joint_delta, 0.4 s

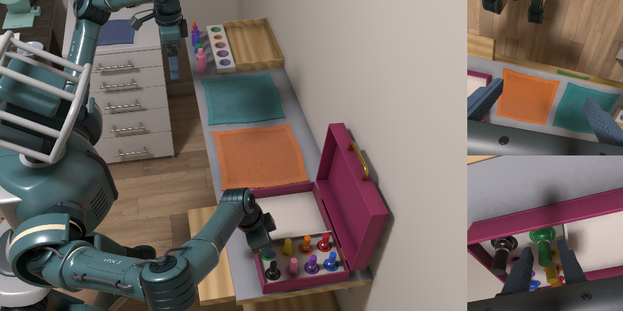R joints 119 37 -122 105 -93 61 -112, 526 -163 858, 38 1 -92, -1 100 0, 34. L joints 156 46 -115 93 -44 113 -134, 347 254 1155, 0 0 -100, 0 100 0, 110. Torso joints 250. Base. Camera 318 -872 1910, 12 70 -70, 99 -17 -1

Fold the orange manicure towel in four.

R517503514496523520484500 L490490495503498481530494
